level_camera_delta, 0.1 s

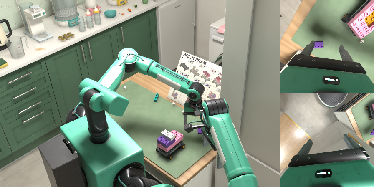R 191 962 932, 0 100 0, -28 0 96, 110. L 187 1216 1398, 0 100 1, -98 -1 21, 86. Base. Camera 1314, -5 58 81, 100 8 0

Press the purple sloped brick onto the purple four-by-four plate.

R500500500500500500500 L535523524501484499500 B500500500
